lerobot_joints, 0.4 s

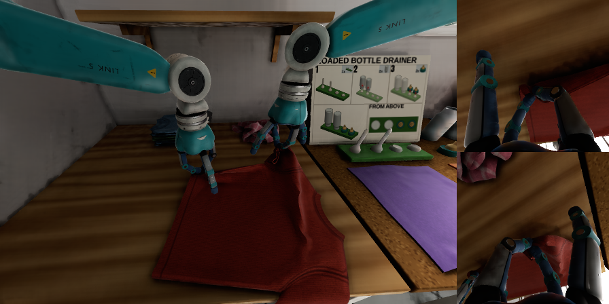R joints 72 50 -86 97 -98 70 55, 460 -215 848, 0 1 -100, -99 -13 0, 0, tips 0 -9 122, 75 0 122, 0 1 117, -75 0 122. L joints 77 13 -87 70 -100 72 4, 452 -3 808, 0 0 -100, 36 -93 0, 0, tips 0 8 121, 83 0 119, 0 -4 118, -75 0 122. Torso joints 470. Base. Head -11 37. Camera 162 -17 1077, 78 -16 -61, -20 -98 0
{"right_j1.pos": 72.4, "right_j2.pos": 50.3, "right_j3.pos": -85.8, "right_j4.pos": 96.6, "right_j5.pos": -97.8, "right_j6.pos": 70.2, "right_j7.pos": 54.7, "right_grip.pos": 0, "right_thumb_x.pos": 0.0, "right_thumb_y.pos": -8.6, "right_thumb_z.pos": 122.0, "right_index_x.pos": 75.0, "right_index_y.pos": 0.0, "right_index_z.pos": 122.0, "right_middle_x.pos": 0.0, "right_middle_y.pos": 1.0, "right_middle_z.pos": 117.3, "right_ring_x.pos": -75.0, "right_ring_y.pos": 0.0, "right_ring_z.pos": 122.0, "left_j1.pos": 76.5, "left_j2.pos": 13.1, "left_j3.pos": -87.0, "left_j4.pos": 69.6, "left_j5.pos": -100.0, "left_j6.pos": 72.0, "left_j7.pos": 4.1, "left_grip.pos": 0, "left_thumb_x.pos": 0.0, "left_thumb_y.pos": 8.0, "left_thumb_z.pos": 121.5, "left_index_x.pos": 82.9, "left_index_y.pos": 0.0, "left_index_z.pos": 118.9, "left_middle_x.pos": 0.0, "left_middle_y.pos": -4.0, "left_middle_z.pos": 118.4, "left_ring_x.pos": -75.2, "left_ring_y.pos": 0.0, "left_ring_z.pos": 122.2, "t1.pos": 470.3, "forward.pos": 0.0, "left.pos": 0.0, "turn_left.pos": 0.0, "pan.pos": -11.4, "tilt.pos": 37.2}

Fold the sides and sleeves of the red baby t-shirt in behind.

{"right_j1.pos": 72.3, "right_j2.pos": 49.3, "right_j3.pos": -86.2, "right_j4.pos": 95.3, "right_j5.pos": -100.8, "right_j6.pos": 68.9, "right_j7.pos": 55.4, "right_grip.pos": 0, "right_thumb_x.pos": 0.0, "right_thumb_y.pos": 14.6, "right_thumb_z.pos": 103.8, "right_index_x.pos": 75.9, "right_index_y.pos": 0.0, "right_index_z.pos": 121.9, "right_middle_x.pos": 0.0, "right_middle_y.pos": -22.3, "right_middle_z.pos": 96.1, "right_ring_x.pos": -75.9, "right_ring_y.pos": 0.0, "right_ring_z.pos": 121.9, "left_j1.pos": 76.4, "left_j2.pos": 12.2, "left_j3.pos": -86.9, "left_j4.pos": 66.7, "left_j5.pos": -99.5, "left_j6.pos": 71.8, "left_j7.pos": 2.0, "left_grip.pos": 0, "left_thumb_x.pos": 0.0, "left_thumb_y.pos": -13.9, "left_thumb_z.pos": 104.2, "left_index_x.pos": 84.6, "left_index_y.pos": 0.0, "left_index_z.pos": 117.6, "left_middle_x.pos": 0.0, "left_middle_y.pos": 21.8, "left_middle_z.pos": 96.1, "left_ring_x.pos": -75.1, "left_ring_y.pos": 0.0, "left_ring_z.pos": 122.2, "t1.pos": 470.3, "forward.pos": 0.0, "left.pos": 0.0, "turn_left.pos": 0.0, "pan.pos": -11.5, "tilt.pos": 37.2}
